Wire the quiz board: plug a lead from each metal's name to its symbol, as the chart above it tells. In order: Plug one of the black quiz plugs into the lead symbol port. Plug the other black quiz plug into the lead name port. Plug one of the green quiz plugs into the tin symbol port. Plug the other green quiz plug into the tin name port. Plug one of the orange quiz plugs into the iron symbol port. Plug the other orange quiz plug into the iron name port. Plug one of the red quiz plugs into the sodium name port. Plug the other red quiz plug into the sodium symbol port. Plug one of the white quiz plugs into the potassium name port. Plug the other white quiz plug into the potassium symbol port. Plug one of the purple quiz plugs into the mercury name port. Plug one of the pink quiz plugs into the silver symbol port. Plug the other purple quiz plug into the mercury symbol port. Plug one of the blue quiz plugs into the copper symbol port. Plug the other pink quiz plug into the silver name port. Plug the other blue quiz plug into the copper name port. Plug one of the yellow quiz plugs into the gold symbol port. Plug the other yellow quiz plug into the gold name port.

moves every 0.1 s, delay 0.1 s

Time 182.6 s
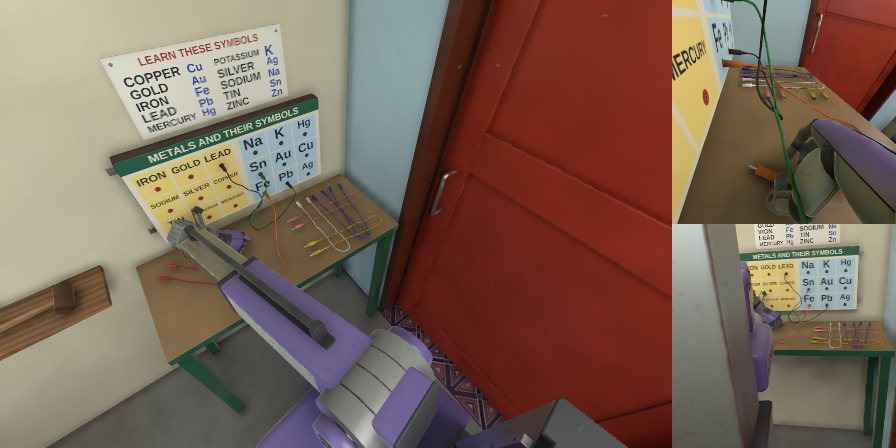C548 R407713419493588546600507502007t518529604i518567605m506536586r491532578l482532570e401662375

R496514507
R499511503
R500509501
Rt500503500i500498501
Rt500504500i500498502
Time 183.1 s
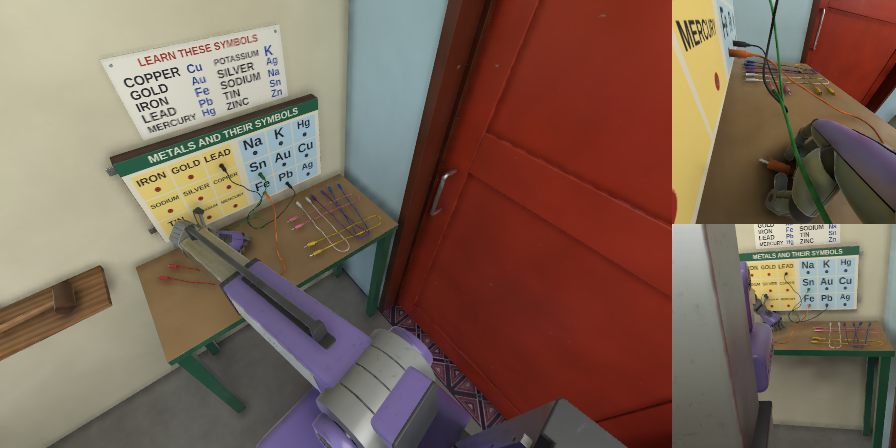C548 R411714421492588547600507504005t518530604i519564602m506536586r491532578l482532570e405662378

hold
Rt499504500i499498502
Ri500498502
Rt499503500i500498501
Rt499504500i500497501
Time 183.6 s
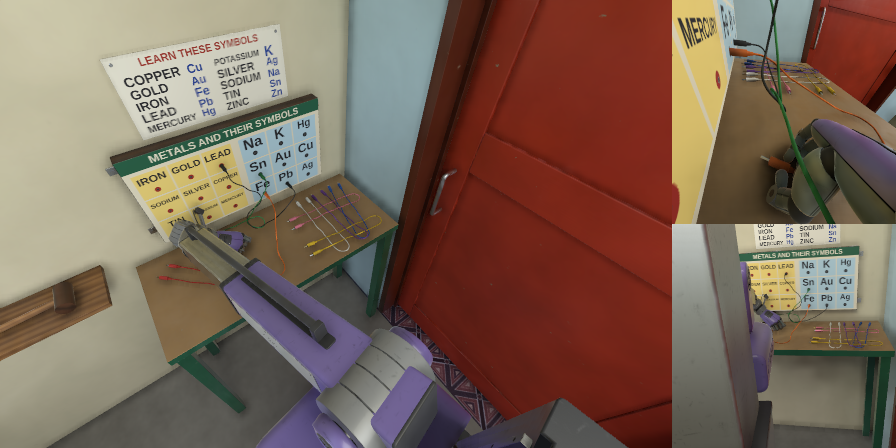C548 R411714420492588546600507503000t519533604i519559602m506536586r491532578l482532570e405663377

Ri500497501
Rt499501501i500501502
Rt499504499i500498500m500500499r500499498l501500499
Rt499508497i501495498m500498496r500499496l501499496
Rt499509496i501493497l502499496
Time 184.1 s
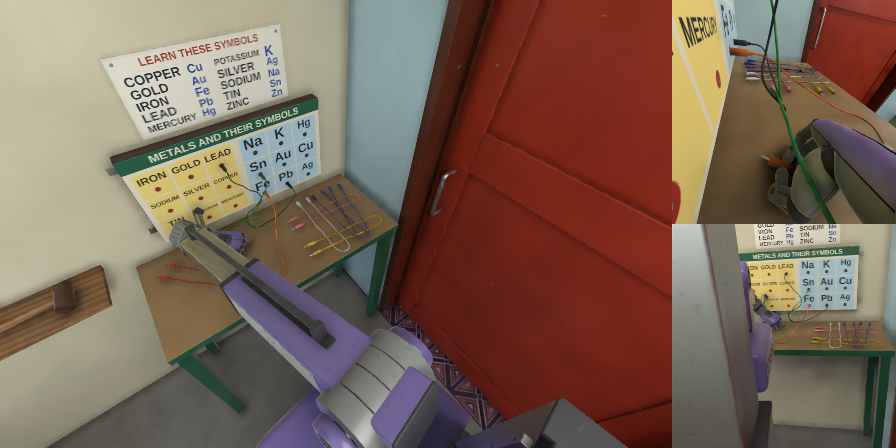C548 R411714420492588546600507503000t519536603i519558602m506536585r491531577l482532569e405663377

Rm500498496r500499496l502499496
Rt499509496i501493497m500498496r501499496l502500496
Rm500498496r501499496l501499496
Rm500499496r500499496l501499496
Ri501492497m500499496r500499496l500499496
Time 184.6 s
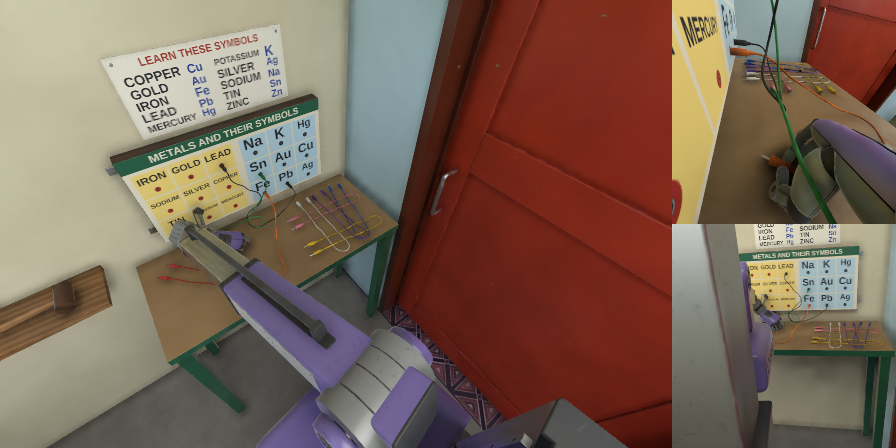C548 R411714420492588546600507503000t519537603i519557602m506533579r492530572l484531562e405663377

Rm500499496r500499496
R501503500m500499496r500499496l500500498
R501500500m500499496r500499496l500501498
R501496500
R503492498t500509495i502492496m500500497r500500496l500501498
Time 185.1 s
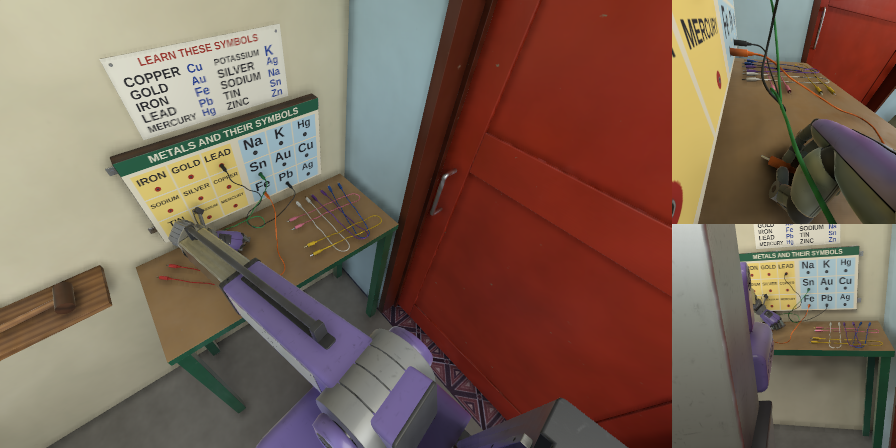C548 R413715421492588546600507503000t518537604i519557603m507531573r492529567l483531558e407663377

R506488493t500508496r500500496
R509486488t500505497i501495497m500501498
R511488485i499496498l501500501
R512490484500499500500r500501499l501500502
R514489480m500501501
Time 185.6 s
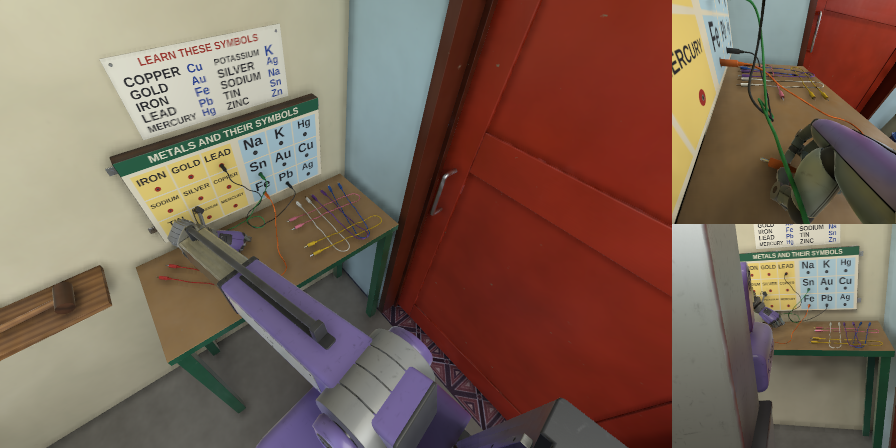C548 R417710416492588546600508504000t518537604i519558604m507532571r492529565l483531556e411658372

R517486475500498501500l500500503
R517483471498498503500
R515481470496497505500
R510479473494496508500i501494497l501500501
R506478476492496510500t501506496i502493496m500500499l501500500
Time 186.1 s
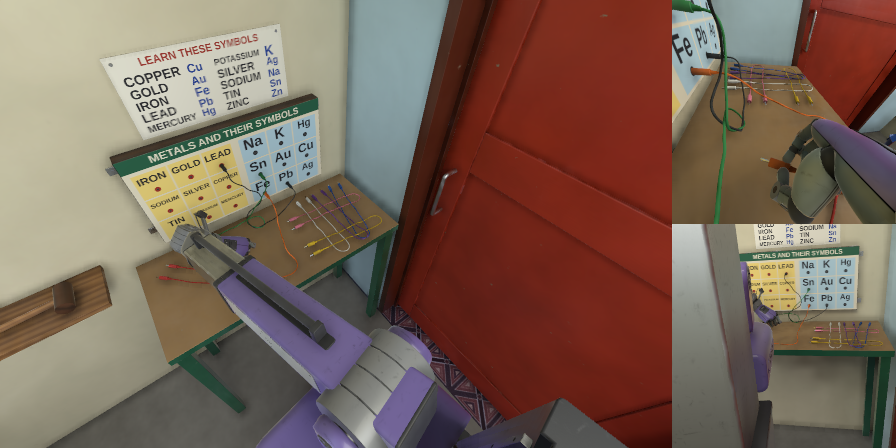C548 R423702403484589542599514508000t517537604i519558604m507533572r492529565l483531558e422649360

R502476479491495512500t501507496i502492496r500500498
R499476481491495512500t501508495i502492495
R496475483492494512500t501509495i501491495m500500499
R493475485493494512500t501510494
R491474487494494513500
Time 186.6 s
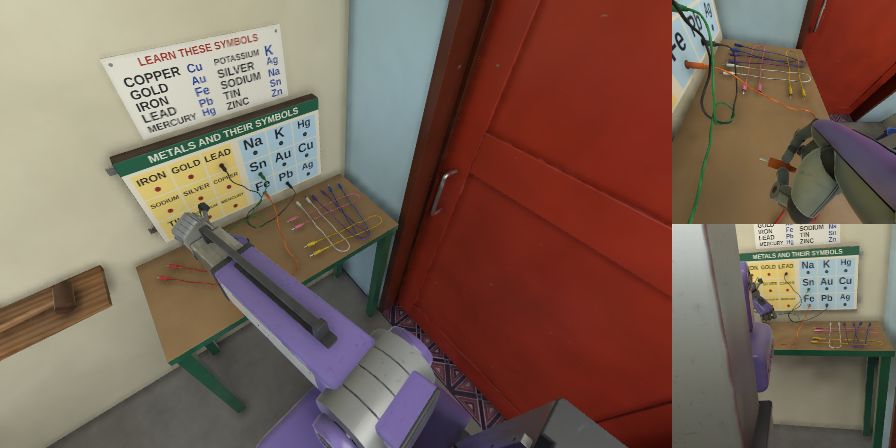C548 R421690393463589528593534513000t518537604i520557604m507533571r492529565l483531557e432634355

R489473488494493513500l501500500
R488472489494493514500
R487471490495493514500
R486471491496493514500
R485471492496492513500
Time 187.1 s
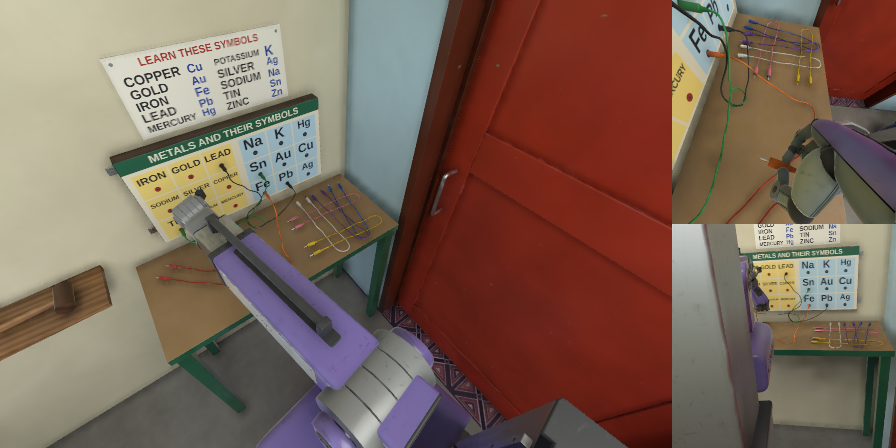C548 R414677387442580515581555519000t518537604i520557604m507533570r492529565l483531557e439622353

R484471493496492513500
R484471494497492514500
R483471495497492514500
R483471497498492514500
R481471500498492514500
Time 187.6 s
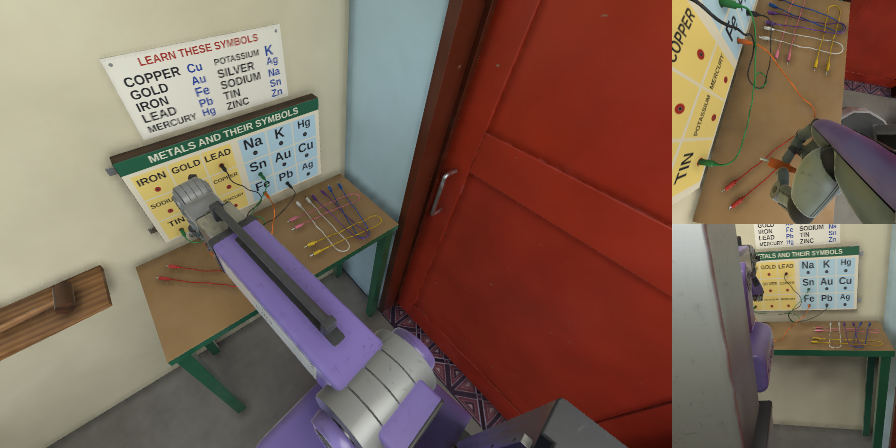C548 R405662384425566502565572525000t518537604i520557604m507533570r492529565l483531557e442612354

R480471503498492513500
R478473507499493511500
R477475511500495509500
R476479516501497506500
R476482520
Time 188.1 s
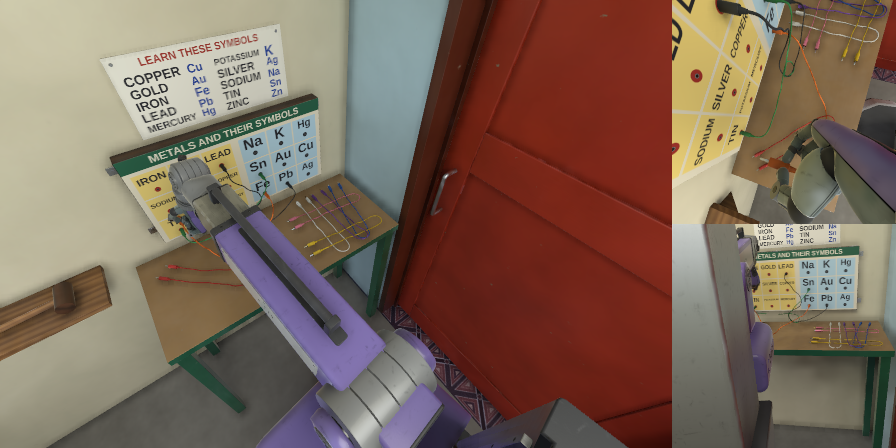C548 R386651387416553495550582529000t518537604i520557604m507533570r492529565l483531557e432606360

R476486524t501509495i501493496m500500499r499500498
R477489526t501508495i500494496
R479493525t501509495i500493496
R483496522t501510494i501492495
R488498517
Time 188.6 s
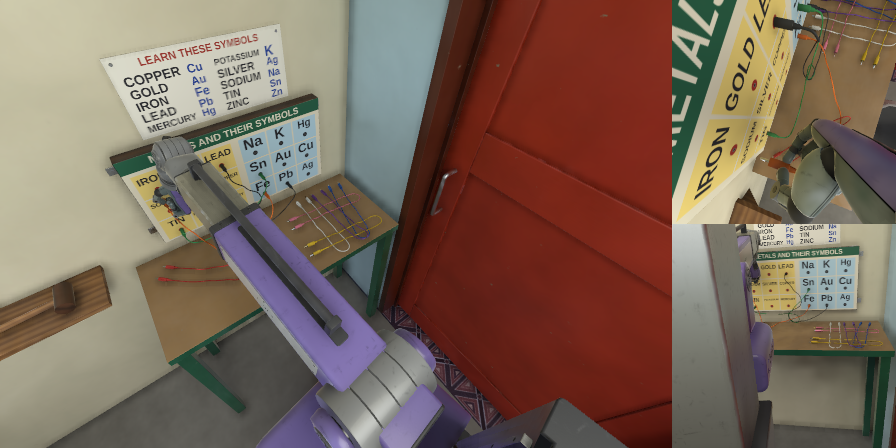C548 R382645399415553493549582530000t518537604i519557604m507533570r492529564l483531557e429600372

R492498512t501507496i501494497
R497499507t501505497i501496498l500500501
R499499503m500500501r500500499
R501499500i501496498m500500502l500500502
Rl501500502
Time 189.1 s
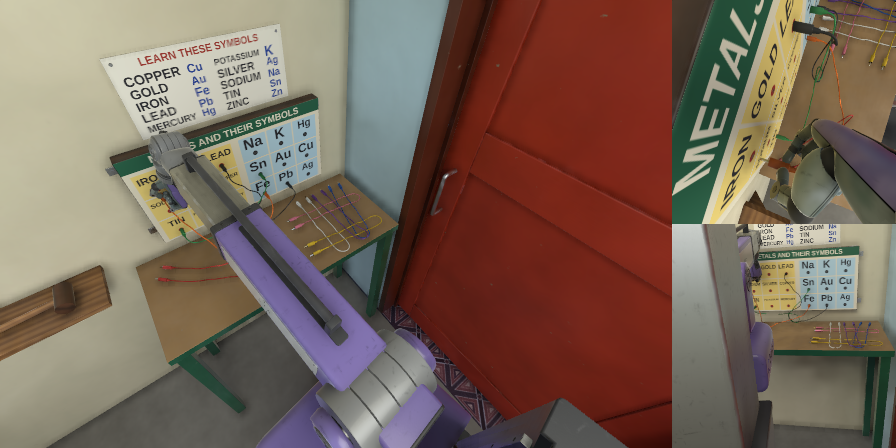C548 R380645402415553494549582530000t518537604i520558604m507533571r492529564l482531557e426600375

hold
hold
R499499502500501500500
R498499504499502500500t501507496i501494496
R497499505499502500500i501493496m500500499l501500500
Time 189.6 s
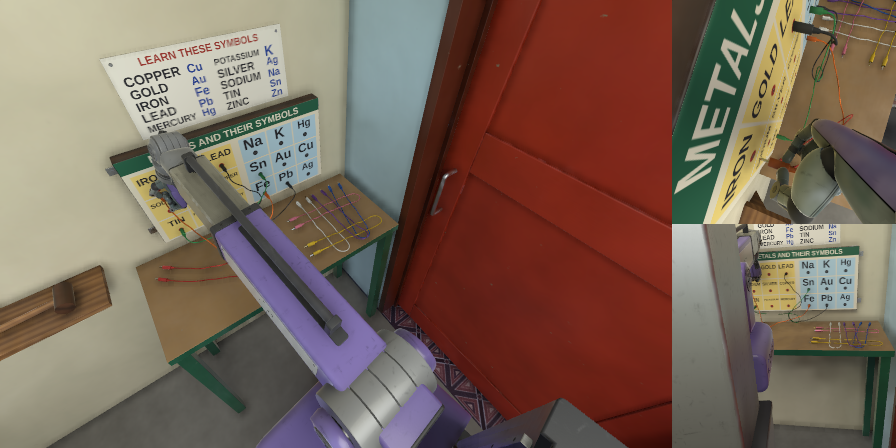C548 R372647403415553496550582529000t518537604i519558604m507533572r492529564l483531558e418602375

R497499504t501508496
R498499504
R498499504m500500499
hold
hold
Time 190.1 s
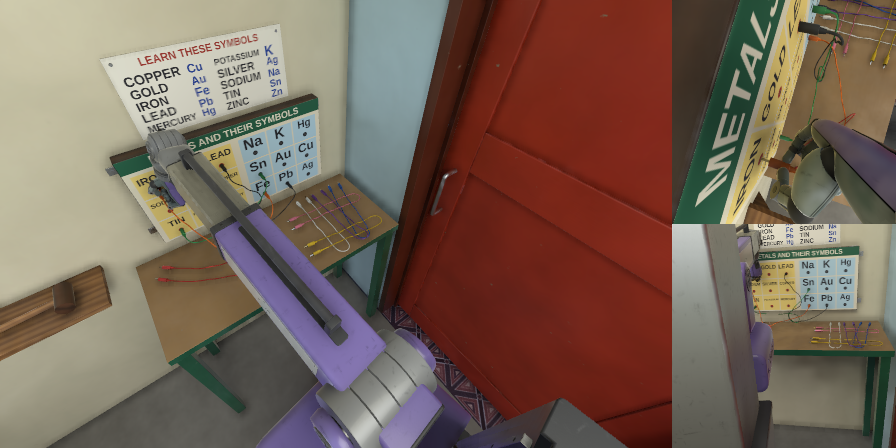C548 R377645405415553495549582529000t518537604i519558604m507533570r492529564l483531557e424600378

hold
hold
R500499501t501509495i501492496
R500499501499501499500t502511494i502491495
R500499501t502511493
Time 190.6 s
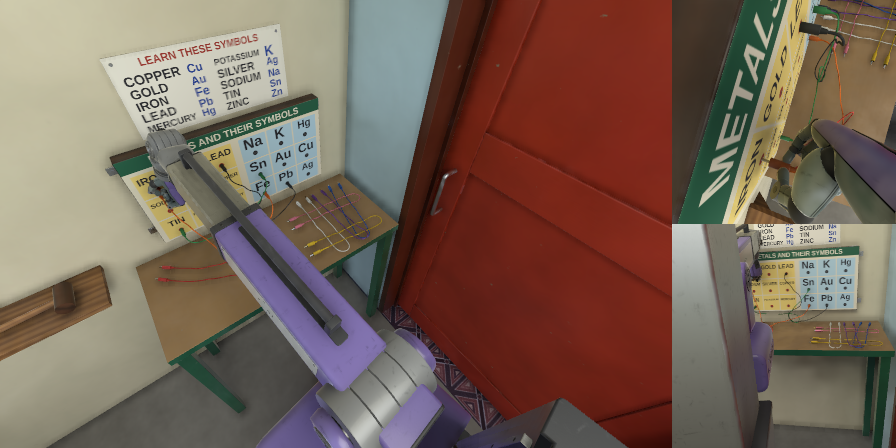C548 R377645405415553495550582528000t517537604i519557604m507533570r492529564l483531557e424600378

R500499501t502513492i502489493
R499499502t503515490i501487491
R498499504t503517488i501486490
R497499505t504519486i502485489
R497499505t504521484i503484489
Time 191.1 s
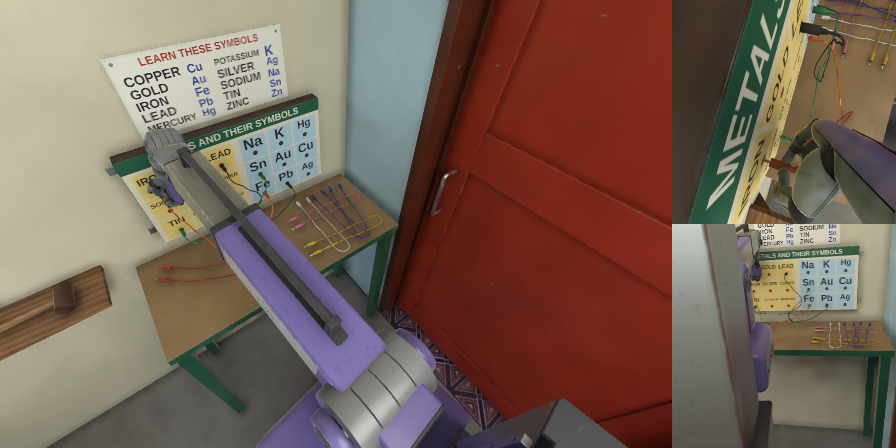C548 R377645406416554495550582528000t517537604i519556602m507533570r492529564l483531557e423600379

R497499505t505522483i504483488
R497499506
R496500507
R495500507
R495500508
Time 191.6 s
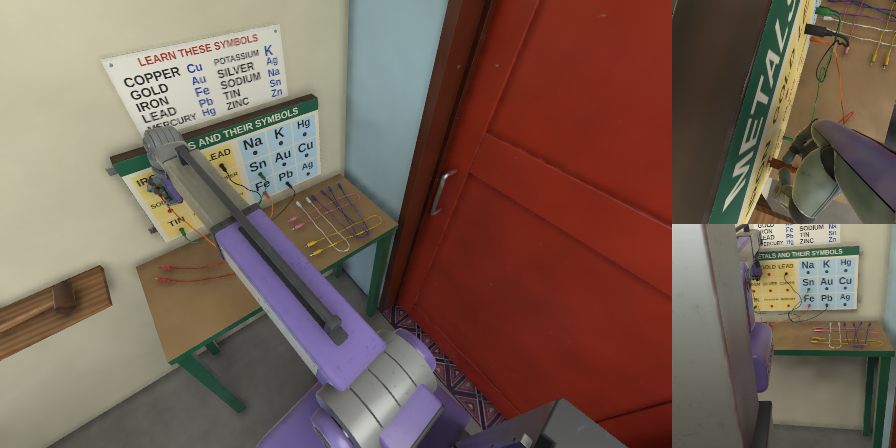C548 R374644407416554496551582528000t516538604i519556603m507533570r492529564l483531557e419599380

R495500508
R496500506
Rt505521485i504482486
hold
hold
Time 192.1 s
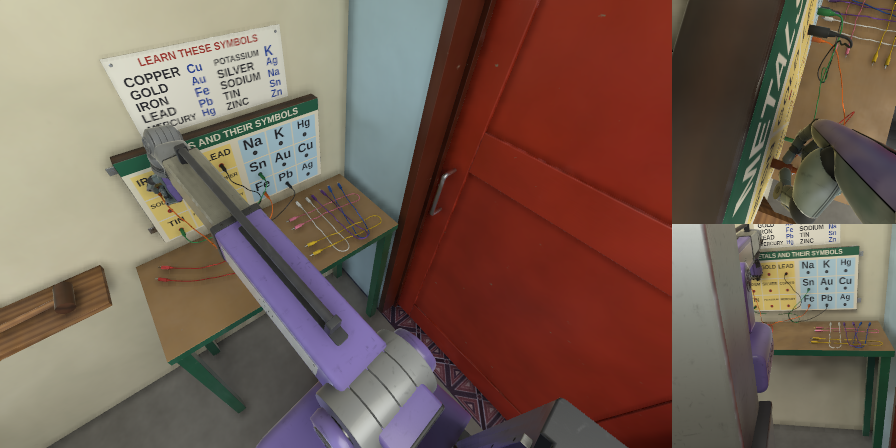C548 R371648412416554497551582527000t515538604i519557603m507533570r492529564l483531557e416603385

R499500501
R502499498t505516489i503485490
R503499498t502506497i501495497r500500499
R502499499500499500500t499500500i500501500r500500501l501500500
Rt499500499r499500500l499500500
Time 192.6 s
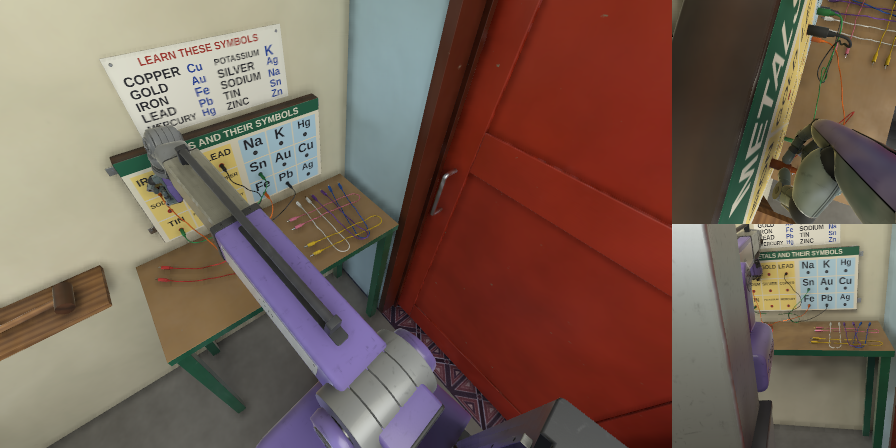C548 R376645407416554495550582528000t515537605i520557603m507533570r493529564l483531557e422599380

Rt499499499i499501500r499500500l499500500
R501499499i500501500r500500499l500500501
Rt499497501i499503501l501500500
Rt500493500i499507502m500500504r500500503l501500502
Rt502492500i499508502m500500507r499501506l500500508
Rt503496499i499505501m500502512l500500506
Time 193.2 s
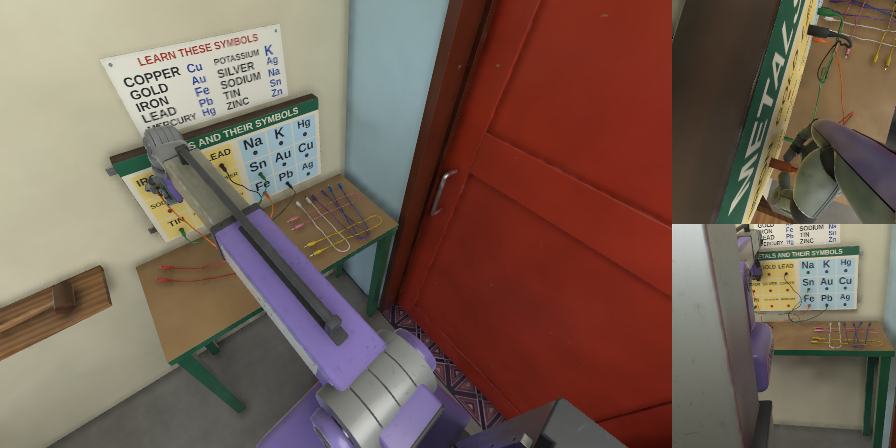C548 R368646408416554496551582527003t515530605i518564605m507533573r492529567l482531559e414601380

R502498500t503500499i500501500m500502511l500501509
R508495501t501499500i499501500m499503509r500501503
R514491501t501499500r500501503l500501506
R517493494r500501503l500501505
R518497483m500501502r500501503l501501502
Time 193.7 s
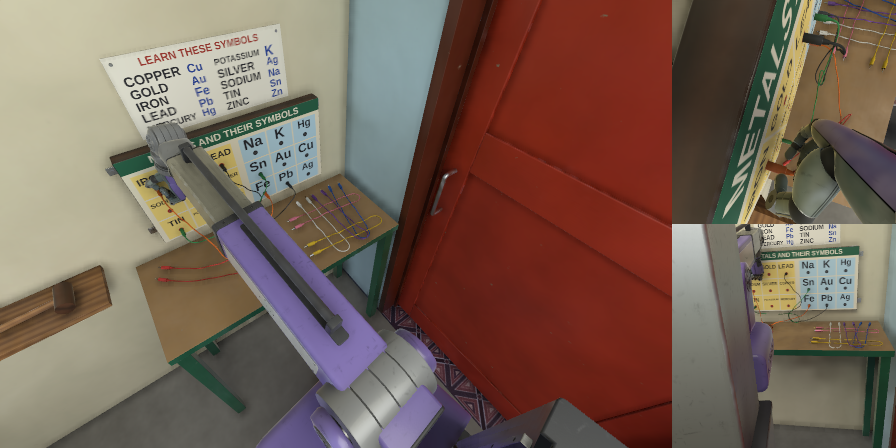C548 R380643407416553495550582528008t517528604i518567605m506535585r492531575l481531568e425598380

R522503469502499500500l501501502
R526506459504497500500r500500502
R526511454507495498500
R523515455511493497500
R519520459513490495500
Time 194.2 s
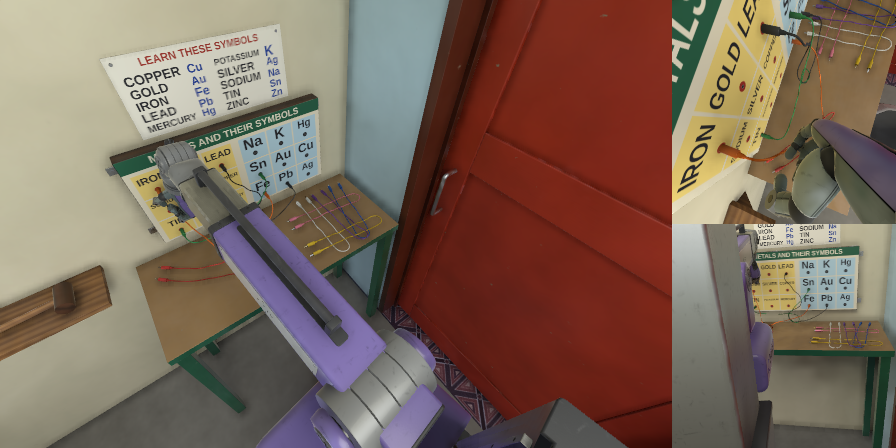C548 R383648389417555497550578537008t518528604i518567605m506536587r492531578l482532570e429604359

R514522463514489494500
R509524468514488493500
R505527471514488492500
R501529475514487492500
R498530478513487492500
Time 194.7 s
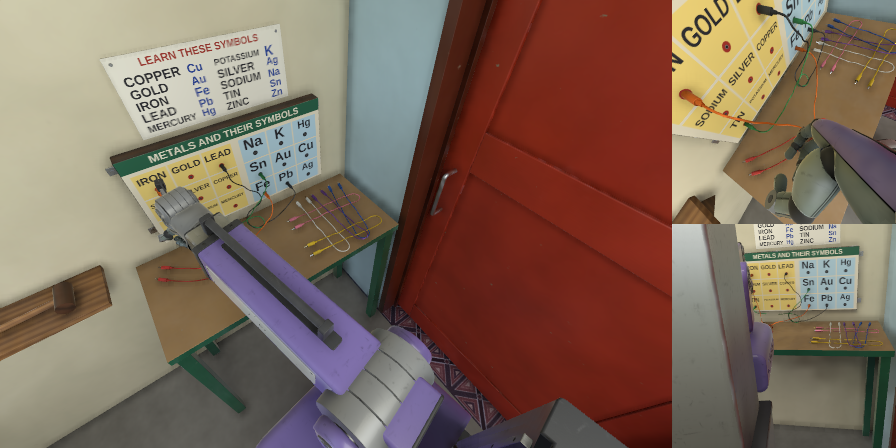C548 R394660374425566494547560565008t518528604i518567605m506536587r492531578l482532570e440613340

R496530481512487492500
R494530484512487491500
R491530488512487491500
R489531491512487491500
R487531494511486492500
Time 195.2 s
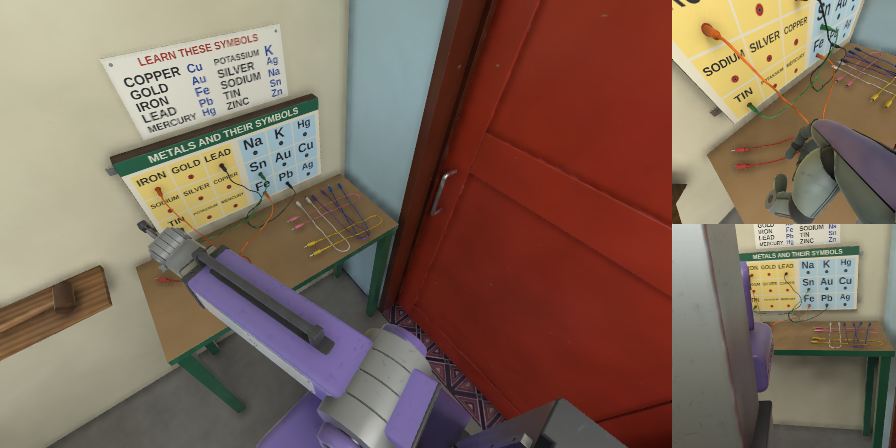C548 R391675367436577493538538584008t518528604i518567605m506536587r492531578l482532570e436626331

R485530497511486492500
R483529501512487492500
R481528505512487492500
R479528510513486493500
R477527515512487493500
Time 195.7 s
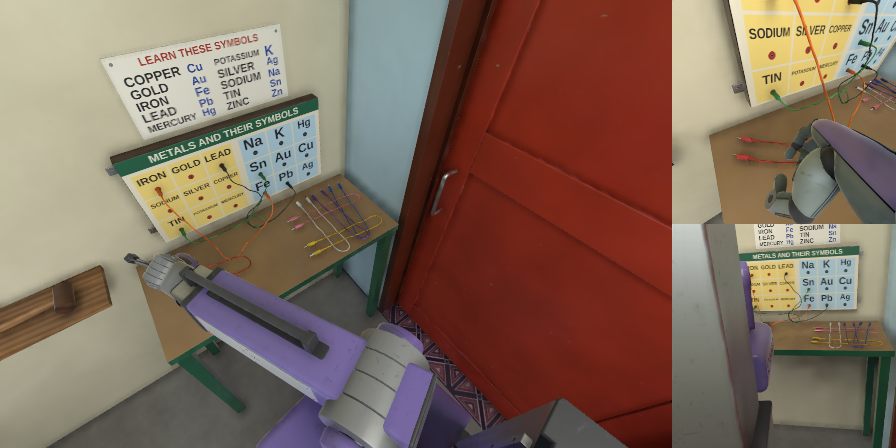C548 R382690368449586496520516597008t518528604i518567605m506536587r492531578l482532570e427640330

R473526522511489494500
R469524529510491495500
R471519531507495497500
R475513529
R482507524501501500500
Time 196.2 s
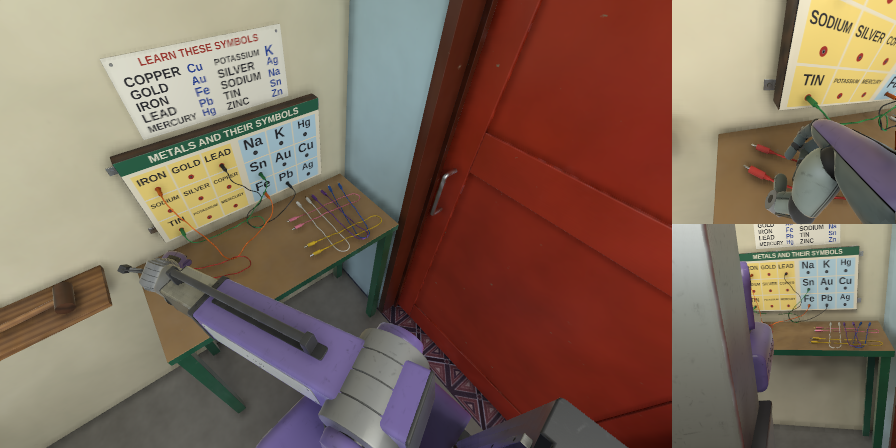C548 R369701380456590502508502600008t518528604i518567605m506536587r492531578l482532570e414651339

R488504519500502500500
R494501511
hold
hold
hold
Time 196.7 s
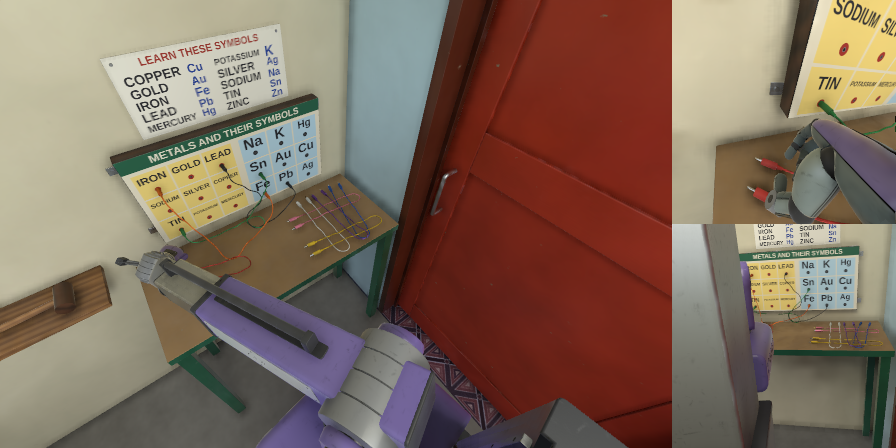C548 R365703385456590503510502600008t518528604i518567605m506536587r492531578l482532570e409652343

hold
R500506502496502501500t500501500i500499500
R498512504492504501500
R497516505490505501500
R496516506490505501500
R494515509
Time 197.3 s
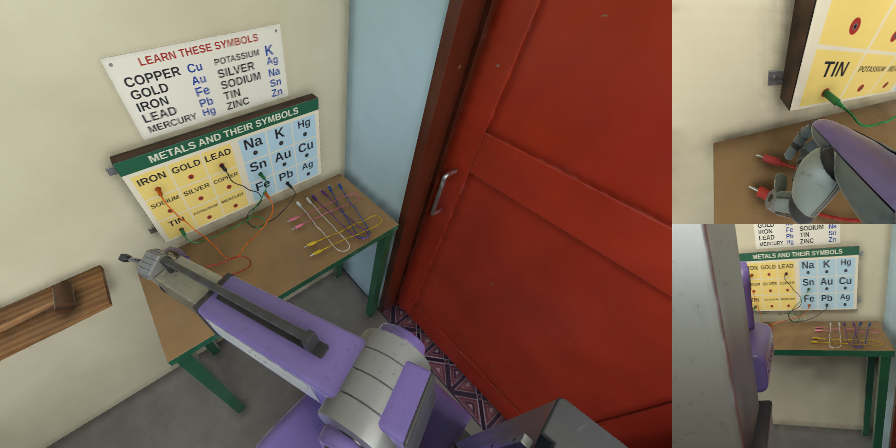C548 R364708386455589495515513598007t518529604i518567605m506536587r492531578l482532570e406655348

R492515513497502501500
R493514512
R496513508
R499510503
R500509500
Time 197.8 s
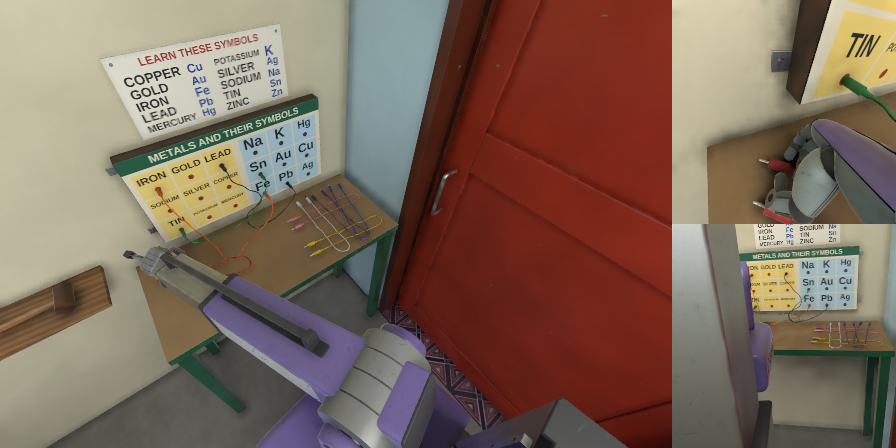C548 R361714391454588493517516597006t518529604i518564604m506536587r492531578l482532570e403660353

R500509500t499503500i500498501
Rt499505500i500497501
Ri500497501
Rt499504500i500497501
Ri500497501
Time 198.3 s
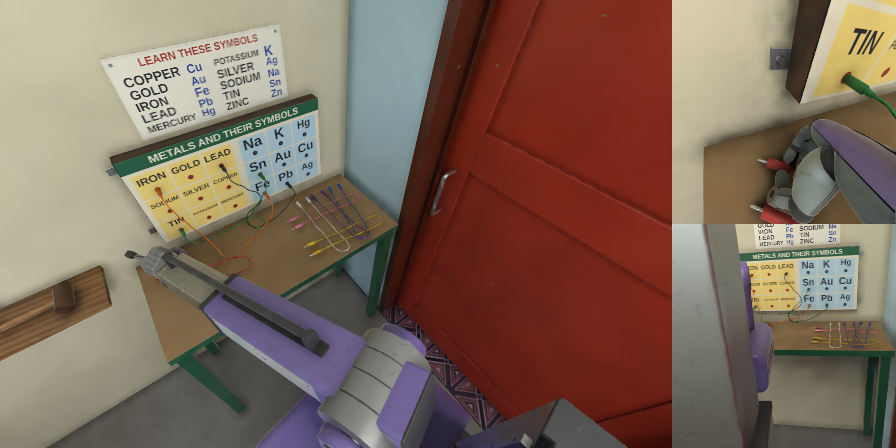C548 R356719395454589494518515597000t518534604i519558602m506536587r491531578l482532570e397664357

Rt500499500i500500502
Rt500502498i500498500m500500499r500500499
Rt500507497i501495498m500499496r500499496l501500497
Rt500510496i501493497m500498496l502499496
Ri501493497m500498496r500499496
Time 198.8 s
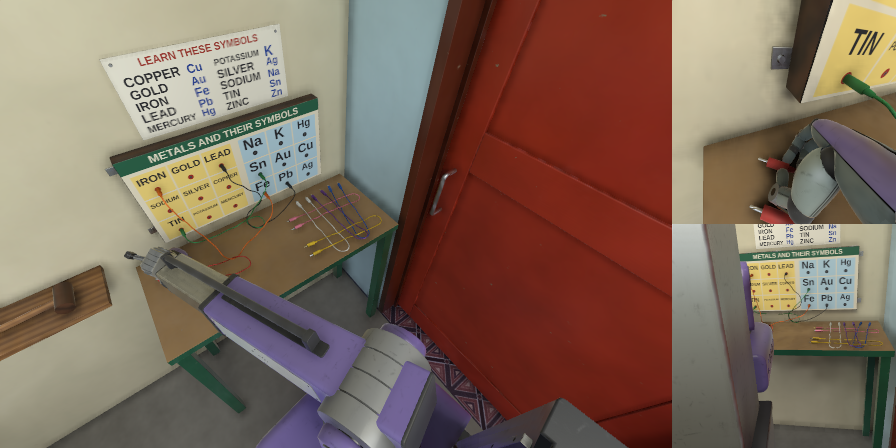C548 R356719395455589495518515597000t518535604i519557602m506535584r491531576l482532568e397664357

Rm500498496r500499496l502499496
Rm500498496r500499496l501499496
Rm500499496r500499496
Ri501492497m500499496r500499496l501499496
Rt501508496m501499496r500499496
R499505499m501499496r500499496l501500497
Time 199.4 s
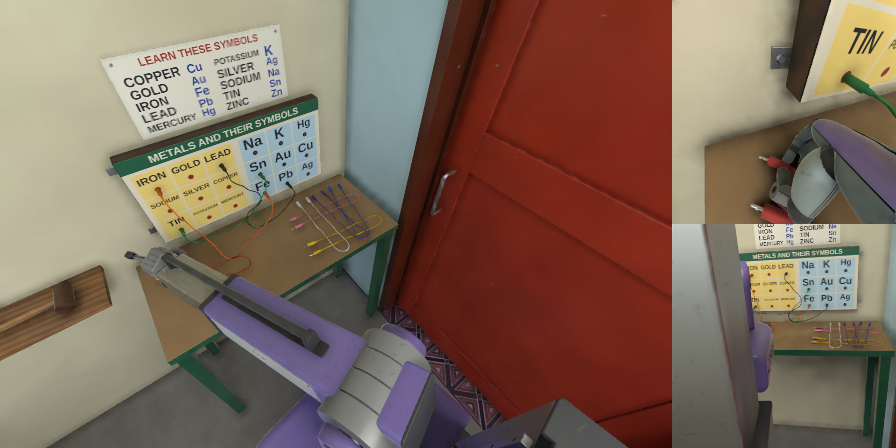C548 R356719395454589494518516597000t518536604i519557602m506533578r491529571l484530561e397664357

R499503499m500499496r500499496
R499499499
R500496498m500500497r500500496l500501499
R501492496
R505488492t500507495i501493496m500500497r500500496l500501499
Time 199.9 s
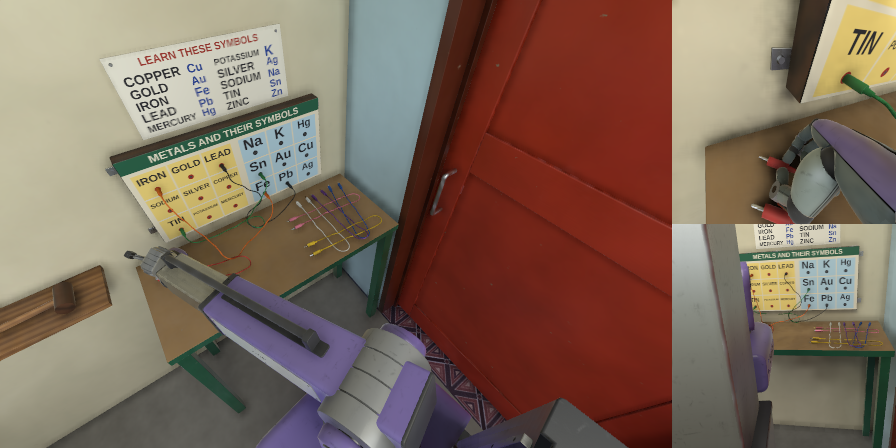C548 R361714391454589494517516597000t518536605i519557603m507532573r492528567l484530558e403659353

R509486488t500504497i501495498r500500496
R512487486t500503497i501496498m500501499
R513489485500499500500m500501501r500501498l500500502
R517489481
R521487476499499501500
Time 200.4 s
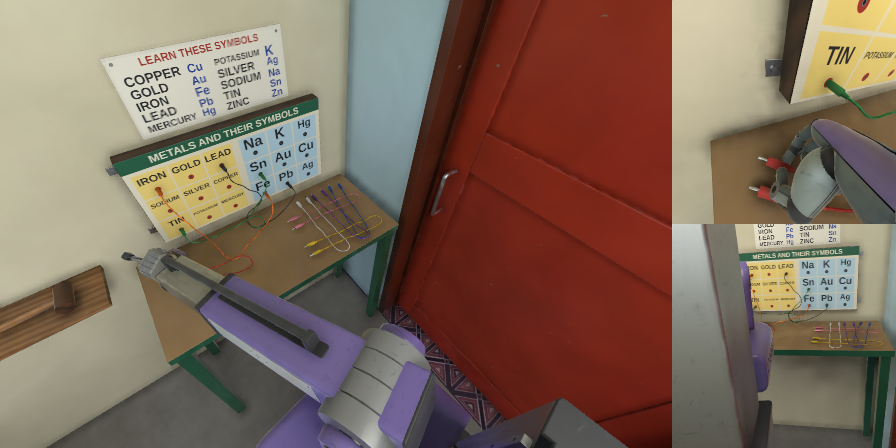C548 R365709385454589493516516597000t518536604i519558604m507533571r492529565l483531557e409655346

R524483473497501502500
R524482474495503504500i501495497m500500501
R524482477492506505500t500504497i501494496m500500499l501500501
R523482480489508505500t500505497i501493496r500500498l501500500
R521482484488510505500t500506496i501492495
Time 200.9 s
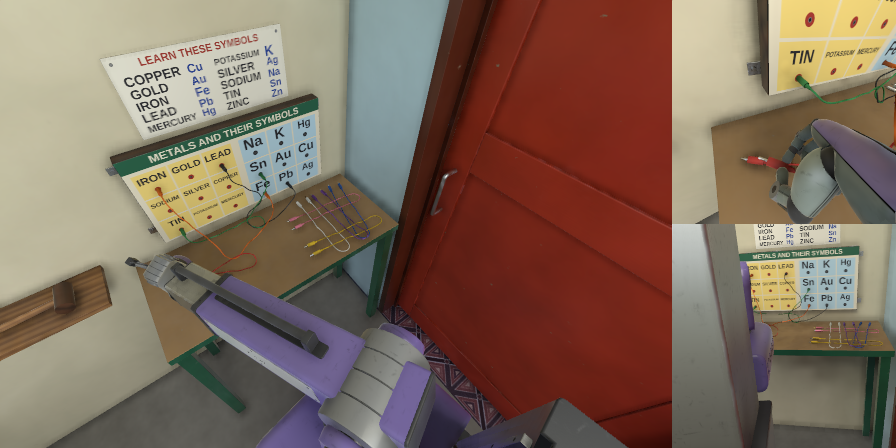C548 R376701373449585490520524595000t519536604i519557604m507533572r492529565l483531558e421647337

R520482487488510506500t500507496m500500499
R518483490488510506500t500508495i502491494
R518483492488509506500
R516482495488509506500
R516483496488510506500i502492495
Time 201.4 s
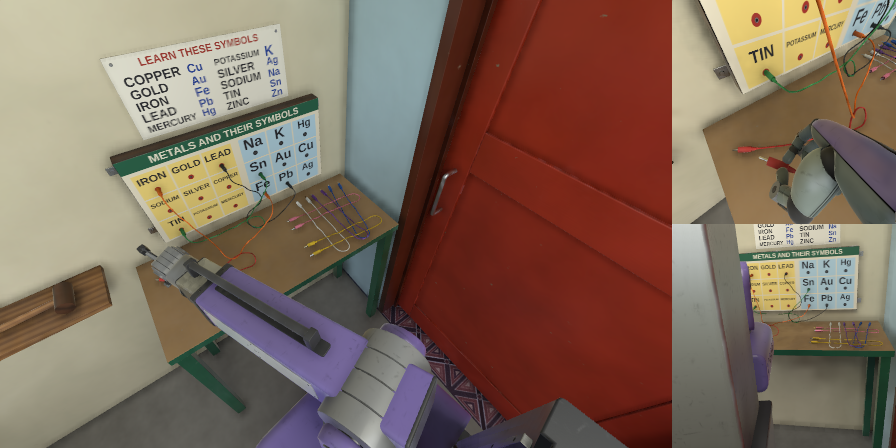C548 R385693367439577483532544584000t518536604i519557603m507533570r492529565l483531557e431638336

R515483498488510506500i501492496
R514484500489510506500t500504497i501495497m500500499r500500498
R513484501489509506500t500503497i500496498m500499500
R512484503488509506500t500503498m500500501r499500499l501500501
R511484504488509506500m500500502l501500502
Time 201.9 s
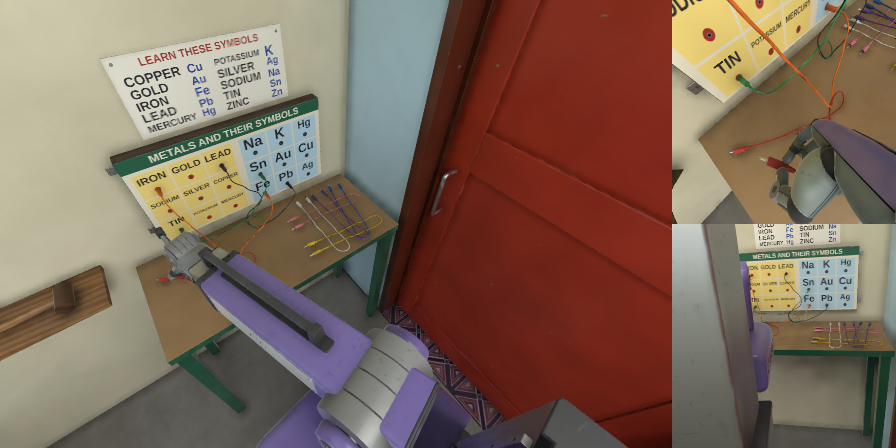C548 R391685366428567480539562568000t518536604i519557603m507532570r492529564l483531557e438632340

R510484506488510506500
R509484507488510506500
R508486508488509506500
R507486510488508506500
R505486512488508506500
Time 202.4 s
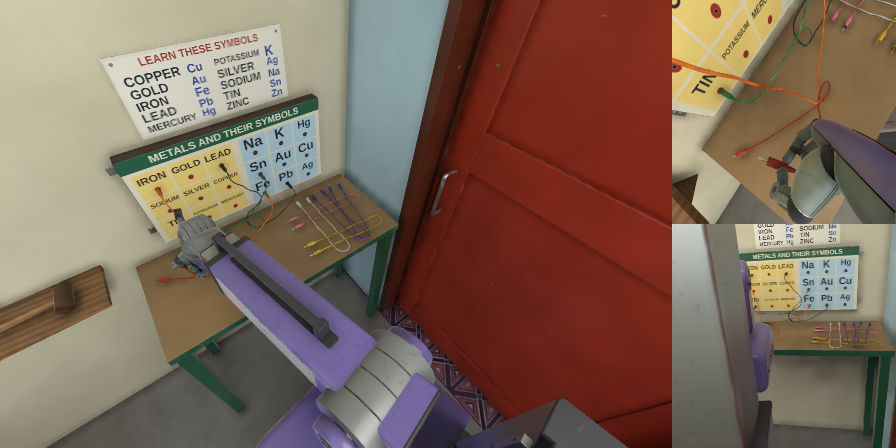C548 R394677369419555480541578547000t518536605i519557603m507533572r492529565l483531557e444627347

R503487514487509506500
R500488516488508506500m500500501r500501499
R497487523489507506500t500506496i501494497m499500500l500500501
R493486529491506505500i501493497m500500499r500500498
R488488533495505504500t500507495i501492496l501500500
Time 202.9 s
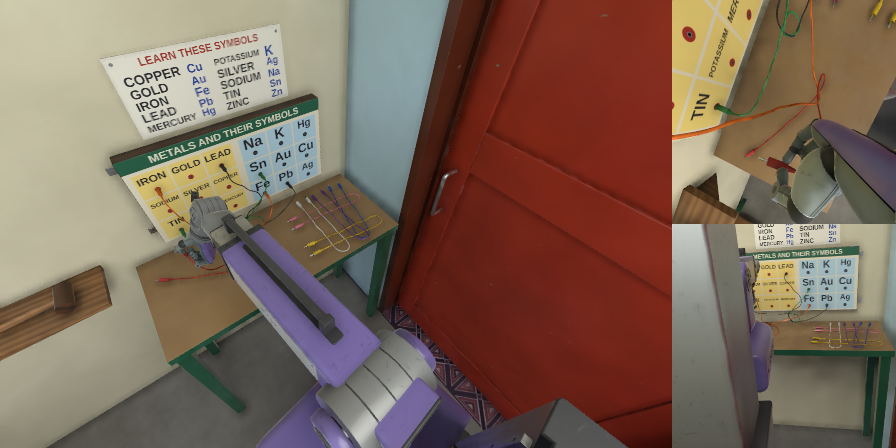C548 R394671377412543482538589525000t518536605i519557603m507532572r492529565l483531558e445623359

R484491533498503502500t501508495i502491495
R482494533500502501500t501509494m500500499
R481495533
R483497529501501501500t500510494i501491494
R484497525t500508495i500492495r500500498
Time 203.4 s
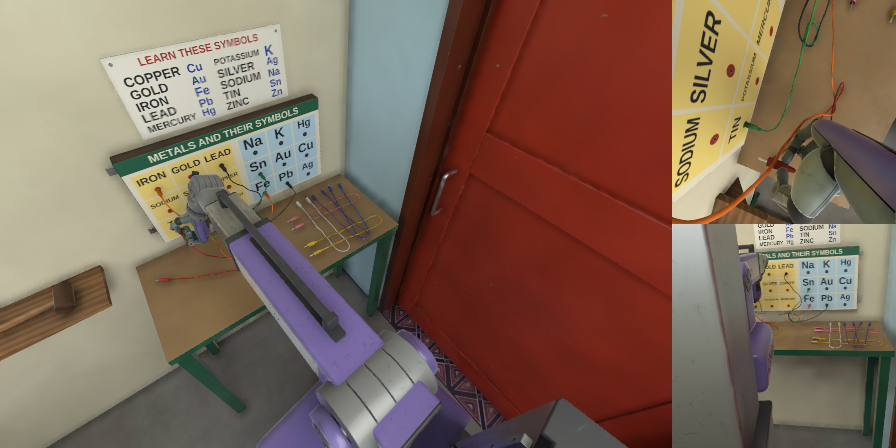C548 R378669393410541485537591520000t518536605i520557603m507532570r492529565l483531557e429623373

R488498518t500509495i501491495
R491498514t500506496i501494497
Rt500505497i501495498
R499499503m500500501r499500499
Rm500500502l500500502
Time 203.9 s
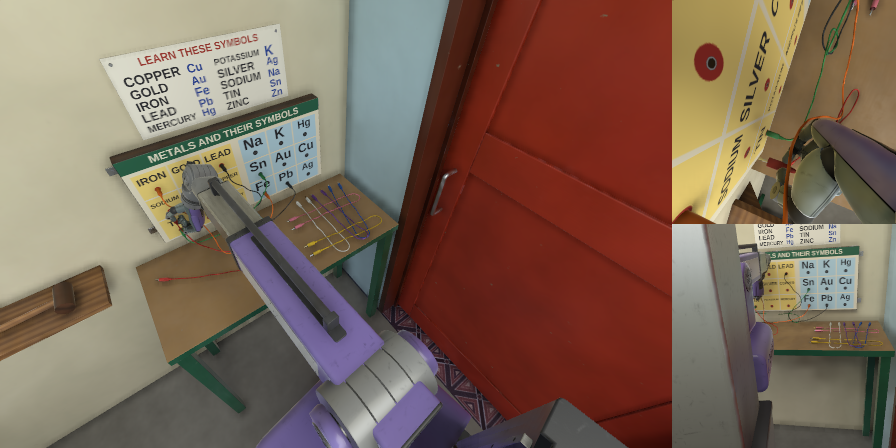C548 R373668401409540486537591520000t518536605i519557604m507532570r492529564l483531557e425623379

hold
hold
R499498504499502499500i501494496r500501500
R497498508498503498500t501507495i502493495r500500499
R496498508i502492495m500500499l501501500
